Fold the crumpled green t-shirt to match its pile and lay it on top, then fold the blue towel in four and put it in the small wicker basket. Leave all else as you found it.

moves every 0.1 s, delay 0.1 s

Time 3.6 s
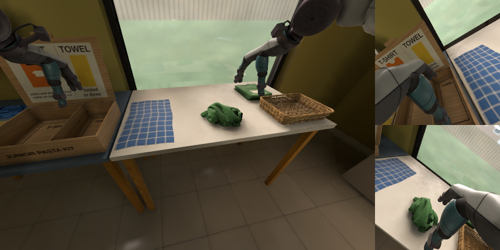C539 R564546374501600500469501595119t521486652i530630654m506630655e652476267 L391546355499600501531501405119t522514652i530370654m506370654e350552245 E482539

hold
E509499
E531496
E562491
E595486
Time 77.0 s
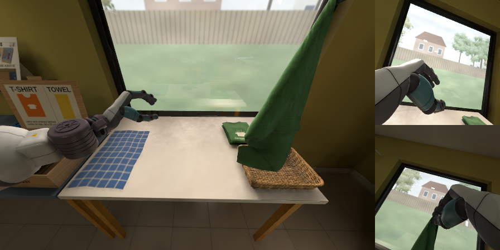C535 R578476334465550579501416554000t521548654i530564655m507562654e660491184 L465554358575543551520558421050t522477653i530407654m506407654e334547248 E500535

R502500501
hold
hold
hold
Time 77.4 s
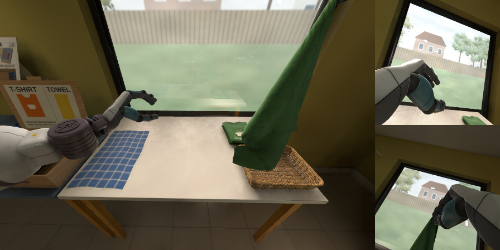C535 R579476335465550579501416554000t521548654i530564655m507562654e660491184 L465554358575543551520558421050t522477653i530407654m506407654e334547248 E500535

hold
hold
hold
Re506511506
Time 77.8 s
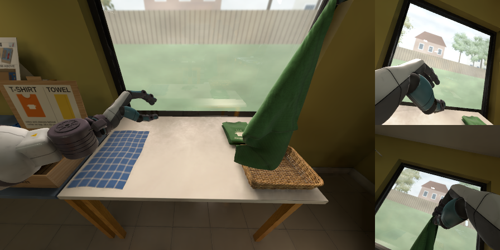C535 R578477335465550579501416554000t521548654i530564655m507562654e660491184 L465554358575543551520558421050t522477653i530407654m506407654e334547248 E500535

Re511520511
Re511522513
Re511523513
Re511525515
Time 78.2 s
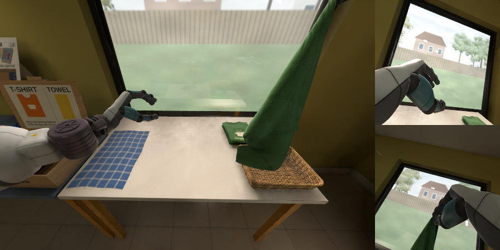C535 R578477335465551579501416554000t521548654i530564655m507562654e665500189 L465554358575543551520558421050t522477653i530407654m506407654e334547248 E500535

R500499500501500500500e511528518
Re511530520
Re510531522
R500500500e509532524
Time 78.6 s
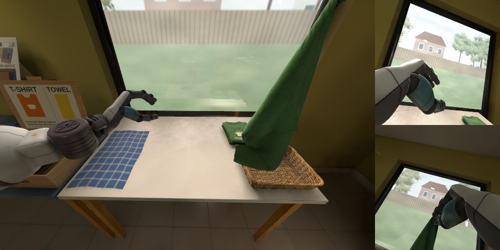C535 R579476335465550579501416554000t521548654i530564655m507562654e668509195 L465554358575543551520558421050t522477653i530407654m506407654e334547248 E500535

Re508534526
Re507535527
Re505532526
R501499500e503524521
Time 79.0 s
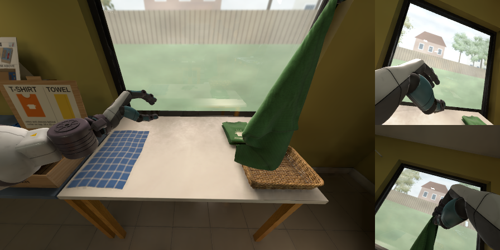C535 R578476335464550579500416554000t521548654i530564655m507562654e672527208 L465554358575543551520558421050t522477653i530407654m506407654e334547248 E500535

Re501515514
hold
R499500499
hold
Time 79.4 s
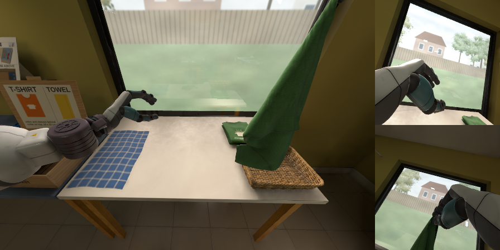C535 R579476335464550579500416554000t521548654i530564655m507562654e672531212 L465554358575543551520558421050t522477653i530407654m506407654e334547248 E500535

hold
hold
hold
hold
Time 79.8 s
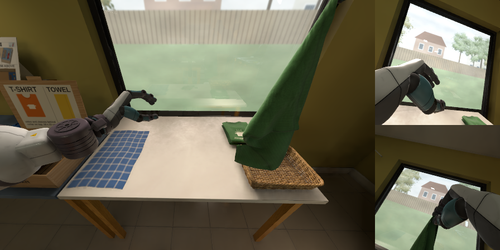C535 R578476335465550579500416554000t521548654i530564655m507562654e672531212 L465554358575543551520558421050t522477653i530407654m506407654e334547248 E500535

hold
R500500500
hold
R499500502 Lt500503500i500497500m500497500
R496500507500501500500e499524537 L500500499500498499500
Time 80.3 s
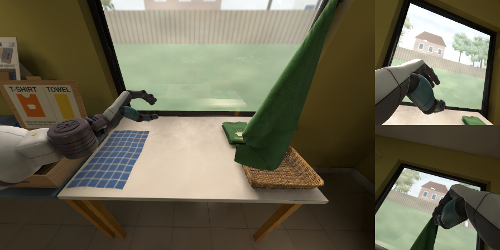C535 R578476335465550579500416554000t521548654i530564655m507562654e673532214 L465554358575543551520558421051t522478653i530406654m506406654e334547248 E500535

R492500514499503500500e495530555 L500501499499497499500t500502500m500498500e500500501
R487501520498504500500e489527567 L501501499499496498500
R481499524498504499500e484525575 L500501498499495498500
R478498525498504499500e481516569 L499500497499495498500
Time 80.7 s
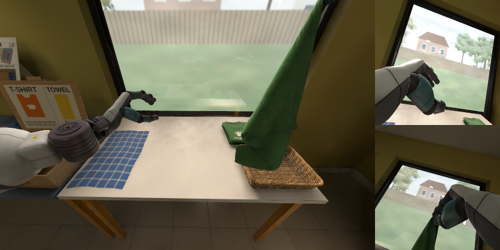C535 R574477341467552579502417555000t521548654i530564655m507562654e670541231 L465554357573542554526557422055t521480653i530404654m506404654e334547249 E500535

R479500524498504500500e478508559 L500501497498495498500
R480500522498504500500 L501501497499495498500
R481499521498505500500 L501500497499494498500
R481500522498505500500 L500502497499494498500
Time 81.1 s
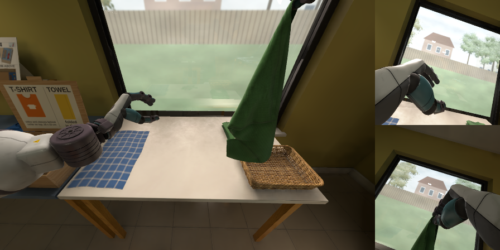C535 R565477352473555579506419558000t521548654i530564655m507562654e659546263 L465554356569540560534554423055t521480653i530404654m506404654e336549251 E500535

R480500522498504499500 L500502498499495498500
R479501522498504499500 L501502499498495498500
R479500521499505500500 L501501498498495498500
R480501520499505500500 L501501498499495498500
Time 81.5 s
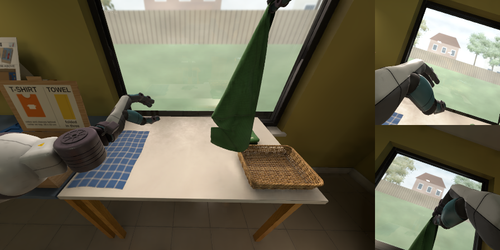C535 R557477361477557579508421560000t521548654i530564655m507562654e651546276 L466555356566540564541552425055t521480653i530404654m506404654e337550254 E500535

R479500519498504500500 L501501499499494498500
R478501519498504500500e477492527 L501501499499494498500
R478501519498504500500e479491524 L501501499499495498500
R479501518498504499500 L501501499499495498500
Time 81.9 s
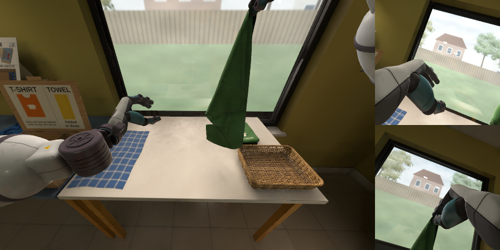C535 R547478370483560578513423562000t521548654i530564655m507562654e639542292 L465555355562538569550549428055t521480653i530404654m506404654e339552258 E500535

R479501517498504499500 L501501499499494498500
R478500516498504500500 L501502501499494498500
R478501516498504500500 L501503502499496498500e507500511
R478501516499505500500 L500501502499498499500
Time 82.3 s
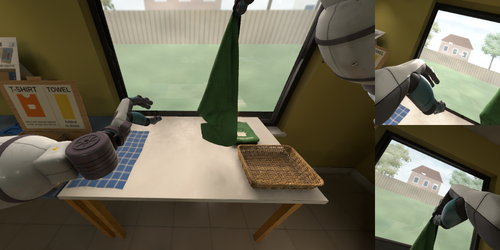C535 R538478378488563577516425564000t521548654i530564655m507562654e628539302 L466556356557538573557546432055t521480653i530404654m506404654e342553263 E500535

R477502515499505500500 L500500501499498500500
R476502514498505500500e476489517 L500501501499496499500
R477502514498506500500e478482514 L501502501500496498500
R477503514498506501500e476484514 L501501501500497498500
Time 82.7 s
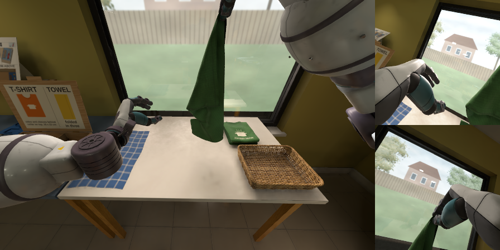C535 R528480384494565576521427564000t521548654i530564655m507562654e617534309 L466556356555537575561544434055t521480653i530404654m506404654e343554266 E500535

R479504512498505501500
R488502507499503500500 L500500500
hold
hold
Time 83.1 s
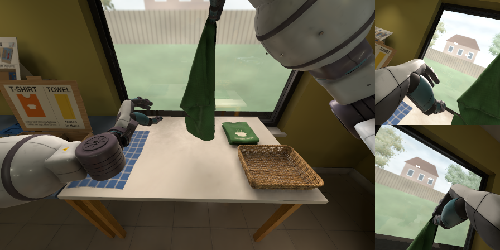C535 R523481388498566575525428565000t521548654i530564655m507561654e611531313 L466557357554537576562543435055t521480653i530404654m506404654e344555267 E500535

hold
hold
R499500500
R498500500
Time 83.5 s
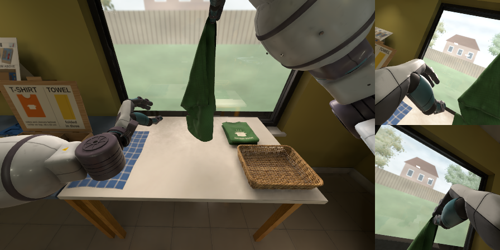C535 R523481388497566575525428565000t521548654i530564655m507561654e611532313 L466557357554537576562543435055t521480653i530404654m506404654e344555267 E500535

R497499500 L499500500
hold
hold
R500500500
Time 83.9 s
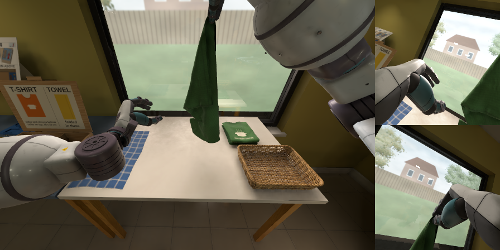C535 R522481388497566575525428565000t521548654i530564655m507561654e610531313 L466557357554537576562543435055t521480653i530404654m506404654e344555267 E500535

hold
hold
hold
hold
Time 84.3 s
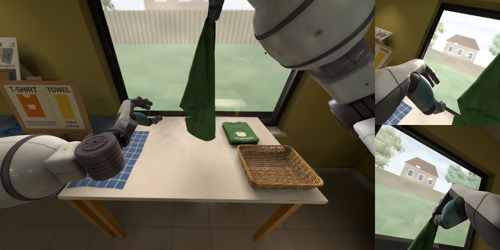C535 R522481388497566575525428565000t521548654i530564655m507561654e610531313 L466557357554537576562543435055t521480653i530404654m506404654e344555267 E500535

hold
hold
hold
hold
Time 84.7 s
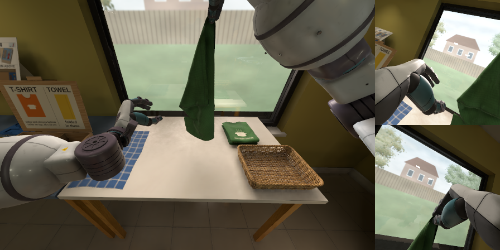C535 R522481388497566575525428565000t521548654i530564655m507561654e610531313 L466557357554537576562543435055t521480653i530404654m506404654e344555267 E500535

hold
hold
hold
hold
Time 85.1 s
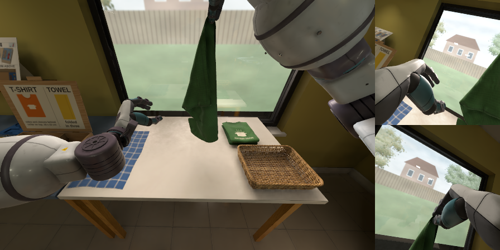C535 R522481388497566575525428565000t521548654i530564655m507561654e610531313 L466557357554537576562543435055t521480653i530404654m506404654e344555267 E500535

hold
hold
hold
hold
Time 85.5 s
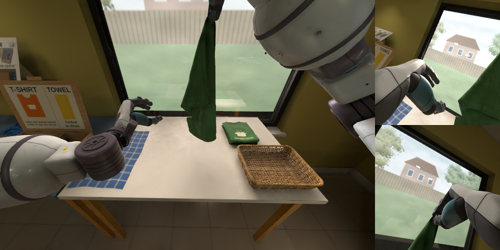C535 R522481388497566575525428565000t521548654i530564655m507561654e610531313 L466557357554537576562543435055t521480653i530404654m506404654e344555267 E500535

hold
hold
hold
hold
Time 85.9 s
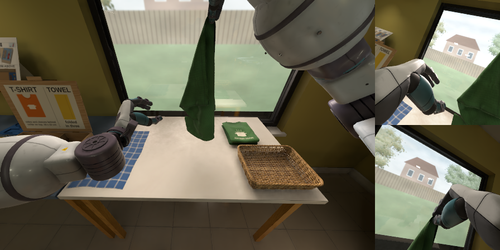C535 R522481388497566575525428565000t521548654i530564655m507561654e610531313 L466557357554537576562543435055t521480653i530404654m506404654e344555267 E500535

hold
hold
hold
hold
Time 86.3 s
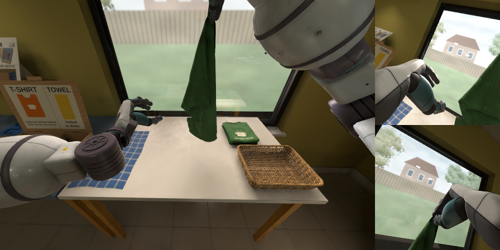C535 R522481388497566575525428565000t521548654i530564655m507561654e610531313 L466557357554537576562543435055t521480653i530404654m506404654e344555267 E500535

hold
hold
hold
hold
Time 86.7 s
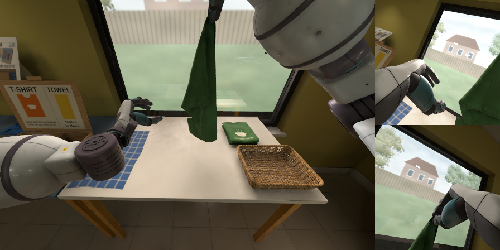C535 R522481388497566575525428565000t521548654i530564655m507561654e610531313 L466557357554537576562543435055t521480653i530404654m506404654e344555267 E500535

hold
hold
hold
hold
